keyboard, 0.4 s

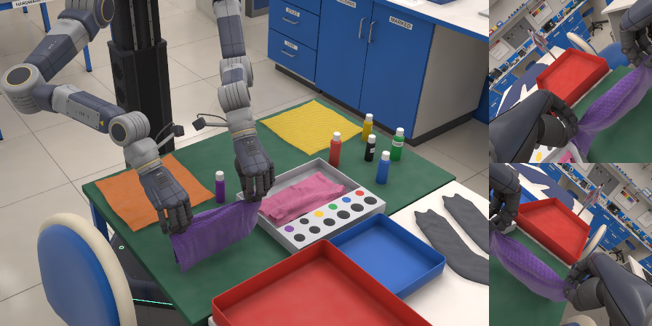R -143 823 937, 8 100 -4, 65 -8 -76, 0, tips 17 45 121, 21 59 124, 4 59 124, -12 56 122, -28 58 109. L 12 823 1037, 0 100 -9, -42 9 90, 0, tips 16 -43 123, 21 -57 125, 4 -57 124, -12 -53 122, -28 -54 109. Base. Camera 958, 0 57 82, 100 0 0

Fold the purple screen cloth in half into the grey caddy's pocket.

R> d41 r30 w16 k3 q1 l2 L> d41 r30 w20 k3 q1 l2
